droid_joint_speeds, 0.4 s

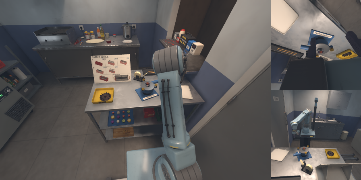R joints -12 37 -43 95 10 69 72, 563 -151 1082, 1 0 -100, -75 67 0, 72. Torso joints 591. Base. Head -6 44. Camera 21 177 1583, 71 -7 -70, -10 -100 0

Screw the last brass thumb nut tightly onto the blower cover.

[0.16, -0.07, 0.09, -0.01, -0.10, 0.01, -0.41, 0.00, 0.000, 0.000, 0.000, 0.000, 0.00, 0.00]
